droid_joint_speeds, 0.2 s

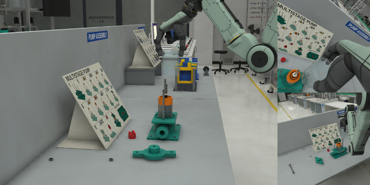R joints 28 17 123 5 -104 -5, 558 -211 324, -1 0 -100, 94 -34 -1, 67, tips 20 12 149, 31 99 150, 8 98 150, -13 51 67. Torso joints 828. Base. Camera 435 1216 448, 17 -96 -20, -98 -17 -1

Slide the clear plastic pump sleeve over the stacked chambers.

[-0.29, -0.06, 0.08, -0.20, 0.04, 0.17, 0.54, 0.000, 0.000, 0.000, 0.000, 0.000, 0.000, 0.000, 0.000, 0.000, 0.000, 0.000, 0.000, 0.000, 0.000, 0.000, 0.00]
